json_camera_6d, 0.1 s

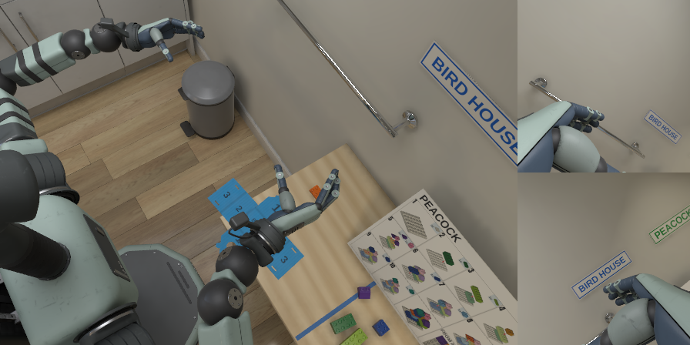R 83 0 680, 13 -91 40, 99 10 -10, 81, tips 13 -10 103, 18 89 104, 3 90 105, -11 90 102. L -172 -298 894, 76 59 -26, -64 74 -22, 81, tips 13 10 103, 18 -89 104, 3 -89 105, -11 -90 102. Base. Camera 1135, 6 -38 -92
{"right": {"position": [0.083, 0.000, 0.680], "rotation": [-0.050, -0.411, -0.910, 0.990, 0.102, -0.100], "gripper": 0.081, "thumb": [0.013, -0.010, 0.103], "index": [0.018, 0.089, 0.104], "middle": [0.003, 0.090, 0.105], "ring": [-0.011, 0.090, 0.102]}, "left": {"position": [-0.172, -0.298, 0.894], "rotation": [-0.066, -0.334, -0.940, -0.641, 0.736, -0.217], "gripper": 0.081, "thumb": [0.013, 0.010, 0.103], "index": [0.018, -0.089, 0.104], "middle": [0.003, -0.089, 0.105], "ring": [-0.011, -0.090, 0.102]}, "base": [0.000, 0.000, 0.000]}

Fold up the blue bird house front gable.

{"right": {"position": [0.083, 0.000, 0.679], "rotation": [-0.050, -0.410, -0.911, 0.990, 0.102, -0.100], "gripper": 0.081, "thumb": [0.013, -0.010, 0.103], "index": [0.018, 0.089, 0.104], "middle": [0.003, 0.090, 0.105], "ring": [-0.011, 0.090, 0.102]}, "left": {"position": [-0.172, -0.298, 0.893], "rotation": [-0.067, -0.333, -0.941, -0.641, 0.736, -0.215], "gripper": 0.081, "thumb": [0.013, 0.010, 0.103], "index": [0.017, -0.089, 0.104], "middle": [0.003, -0.079, 0.106], "ring": [-0.011, -0.084, 0.103]}, "base": [0.000, 0.000, 0.000]}
